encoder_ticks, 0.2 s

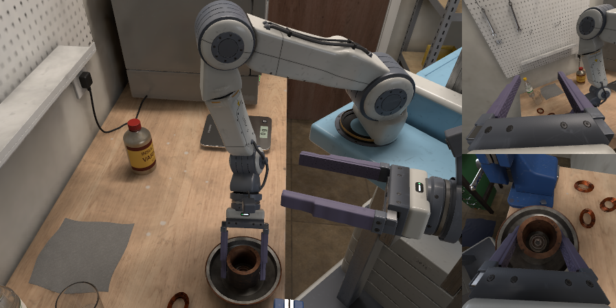R joints 30 61 135 116 50 -20, 620 -186 41, 47 53 -71, 74 -67 0, 72. L joints -9 5 145 124 68 15, 639 -62 446, 50 -86 -7, -86 -49 -17, 80. Torso joints 854. Camera 901 136 775, -46 -58 -67, -78 62 -1
2387,2741,3584,3366,2621,1820,72,1946,2104,3701,3454,2822,2214,80,854

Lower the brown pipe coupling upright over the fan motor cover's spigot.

2390,2751,3578,3367,2622,1814,62,1946,2104,3702,3454,2823,2213,80,854
